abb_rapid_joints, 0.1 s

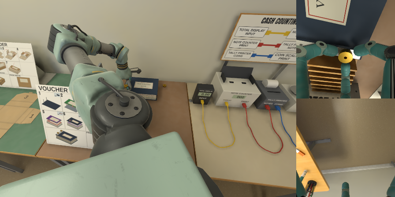R joints 38 106 -57 81 -101 89 105, 245 -707 199, 0 0 -100, 90 44 0, 142, tips 0 -101 134, 88 51 134, -88 50 134. L joints 76 112 -111 83 -97 67 -125, 113 720 66, 0 0 -100, 29 -96 0, 32, tips 0 24 132, 21 -12 133, -21 -12 133. Torso joints 408. Base. Head 72 47. Camera 47 75 642, 21 64 -74, 95 -32 0
T_ROB_R: MoveAbsJ [38.0,105.8,-57.1,81.0,-100.7,88.9,104.7], vmax, fine, tool0;
T_ROB_R: g_MoveTo 142.1;
T_ROB_R: Set_thumb [0.0,-100.8,133.5];
T_ROB_R: Set_index [87.8,50.6,134.2];
T_ROB_R: Set_middle [-87.6,50.1,134.3];
T_ROB_L: MoveAbsJ [76.3,112.1,-111.1,82.8,-97.5,67.2,-124.8], vmax, fine, tool0;
T_ROB_L: g_MoveTo 31.9;
T_ROB_L: Set_thumb [0.0,24.3,132.3];
T_ROB_L: Set_index [20.7,-11.7,132.5];
T_ROB_L: Set_middle [-20.6,-12.1,132.6];
Set_torso [407.7];
Set_base [0.0,0.0,0.0];
Set_head [71.5,47.3];

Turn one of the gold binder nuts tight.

T_ROB_R: Set_index [87.1,49.8,134.0];
T_ROB_R: Set_middle [-87.6,50.2,134.2];
T_ROB_L: MoveAbsJ [78.1,112.2,-111.8,82.8,-98.9,68.3,-87.7], vmax, fine, tool0;
T_ROB_L: g_MoveTo 32.5;
T_ROB_L: Set_thumb [0.0,24.2,132.3];
T_ROB_L: Set_index [20.6,-11.5,132.6];
T_ROB_L: Set_middle [-20.3,-11.7,132.9];
Set_head [71.3,47.3];
